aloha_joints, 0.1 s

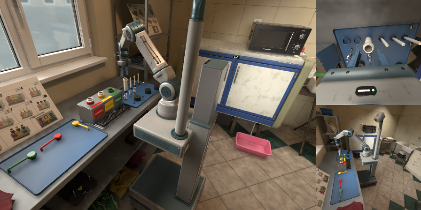R joints 5 41 -28 85 21 59 -41, 593 -222 965, 0 0 -100, 5 -100 0, 48. Torso joints 526. Base. Camera -289 776 1483, 41 -74 -52, -86 -51 5
[0.085, 0.722, -0.481, 1.485, 0.369, 1.028, -0.710, 0.43, 0.526, 0.000, 0.000, 0.000]

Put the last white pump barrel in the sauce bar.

[0.089, 0.740, -0.469, 1.509, 0.376, 0.978, -0.724, 0.43, 0.526, 0.000, 0.000, 0.000]
